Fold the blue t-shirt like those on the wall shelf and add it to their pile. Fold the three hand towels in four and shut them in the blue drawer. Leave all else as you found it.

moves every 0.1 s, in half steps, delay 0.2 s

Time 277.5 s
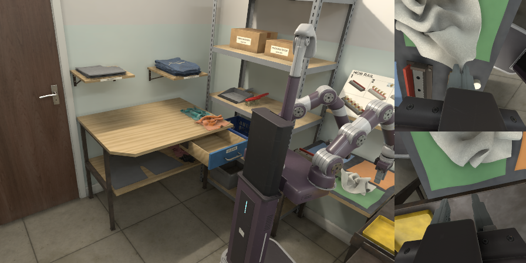C525 R761707568507600505578492562042e711600547 L723713610505600504421506438004e675602609

L483436507
L484436506
L485436507502500501500
L485436507
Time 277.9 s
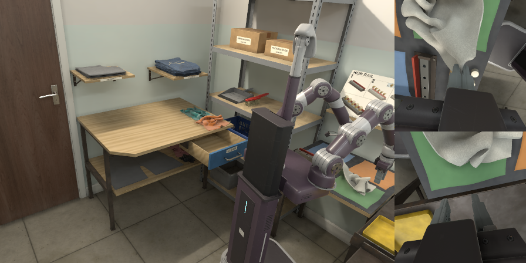C525 R761707568507600505578492562042e711600547 L721700611506600504422508438004e666594610

L485438507
L487450505
L489466505500498500500
L493482503
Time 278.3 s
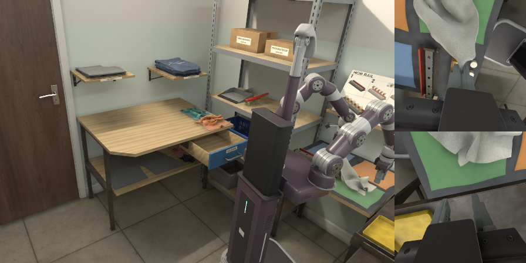C525 R761707568507600505578492562042e711600547 L718688613506600505422508438004e658589611

L497492500501500498500
hold
hold
hold
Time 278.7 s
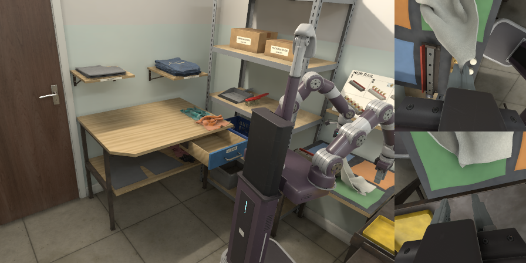C525 R761707568507600505578492562042e711600547 L718686613507600505422509438004e657588611

hold
hold
R492514501500500500497
R484532506
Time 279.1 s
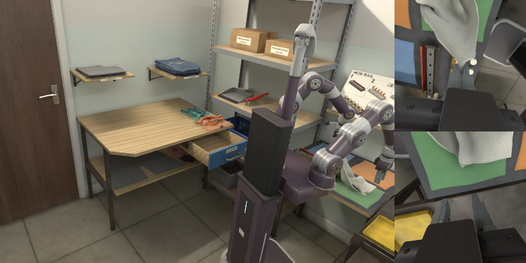C525 R761707568507600505578492562042e711600547 L718686613507600505422509438004e657588611

R476552510501500498496
R472564512501500498495
R469568512
R467568511
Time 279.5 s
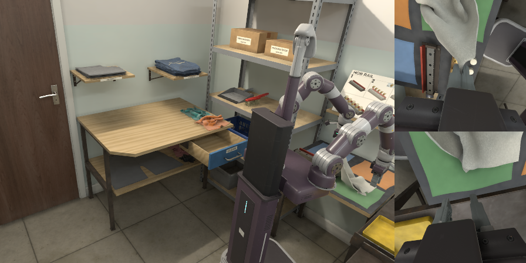C525 R757718570507600505578491562034e714605550 L718686613507600505422509438004e657588611

R472564512
R478560514
R490552515
R502540514
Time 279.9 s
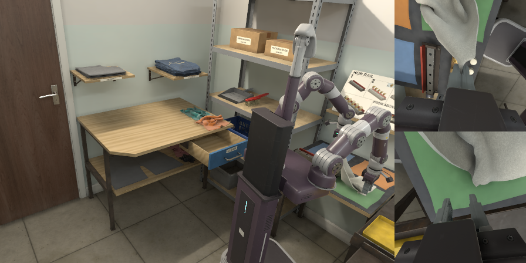C525 R751732572507600505578491562034e718613556 L718686613507600505422509438004e657588611

R510532514
R513522517
R518512520
R522502521
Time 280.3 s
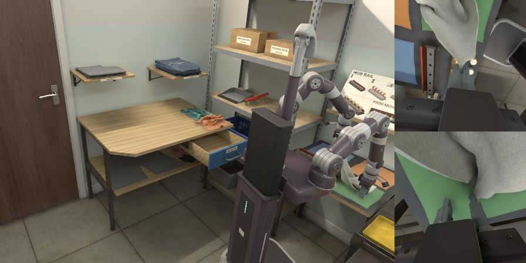C525 R753739576507600505578491562034e722620559 L718686613507600505422509438004e657588611

R524500522
R523500519
R517504514
R509508509
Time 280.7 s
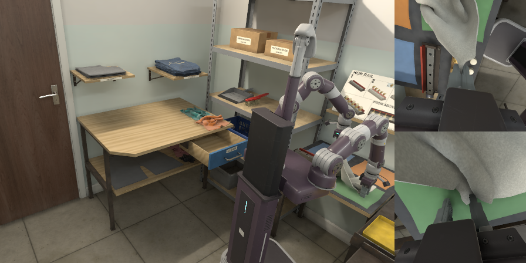C525 R758740580507600505578491562034e723623561 L718686613507600505422509438004e657588611

R502510504
R500508503
hold
hold
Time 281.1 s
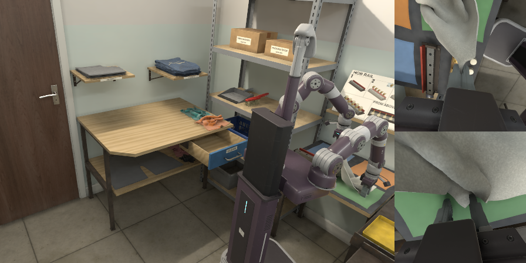C525 R760742581507600506578491562034e724625561 L717686613507600505422509438004e657588611

hold
hold
hold
R502504501500498500494
R503504502500498500489
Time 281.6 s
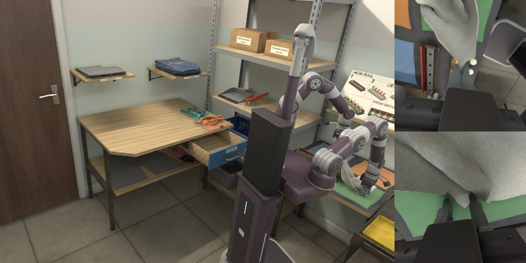C525 R760742581507600505578491562034e724625561 L717686613507600505422509438004e657588611

R502504504
R500504503500500500492
R502504504
R499504502499500502496
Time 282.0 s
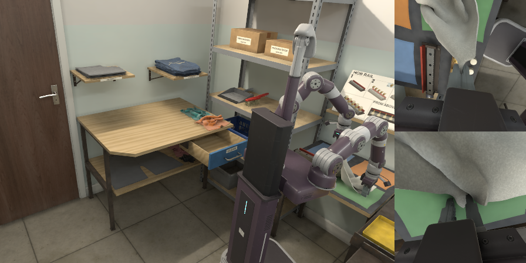C525 R761742582507600506578491562015e724626562 L718686613507600505422509438004e657588611

R500504503
R499504502499500502497
R500504503499500502500
R499502502498500503500
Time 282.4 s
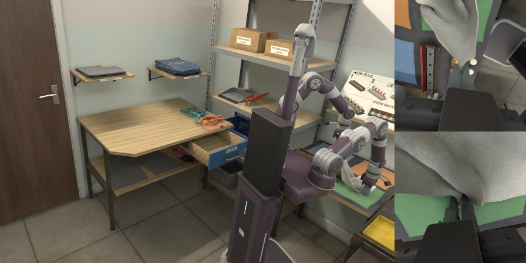C525 R761742582506600505578492562007e724626562 L717686613507600505422509438004e657588611

hold
hold
R499502502499500502500
hold
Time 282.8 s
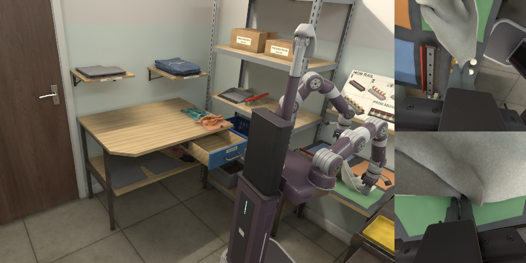C525 R762742583505600504578494562007e724627562 L718686613507600505422509438004e657588611

R498500499
R498496499
R497484498
R495472494
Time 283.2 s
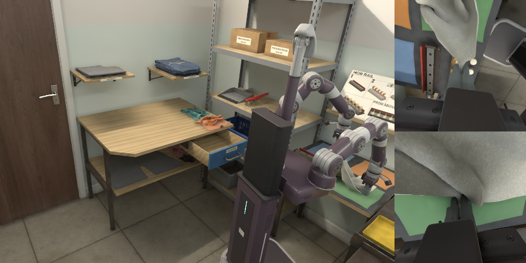C525 R762741583504600504578494562007e724627562 L718686613507600505422509438004e657588611

R494462491500500500495
R494460491
R494460491
R493464493
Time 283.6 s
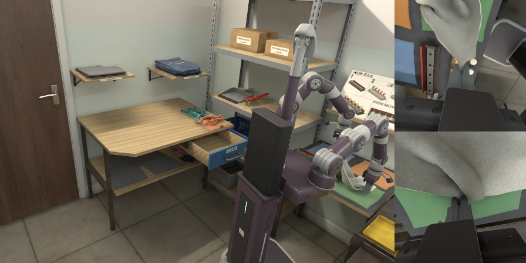C525 R761735581504600504578494562004e722621560 L717686613507600505422509438004e657588611

R496476495
hold
hold
hold
